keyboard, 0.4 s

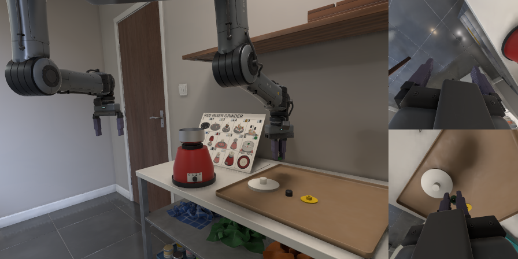R 318 242 862, 0 100 0, 100 0 9, 17. L -367 134 958, 0 100 0, 98 0 -20, 94. Base. Camera 365, -1 14 99, 100 5 0

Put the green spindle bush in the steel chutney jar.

R> a68 r45 w46 q13 x4
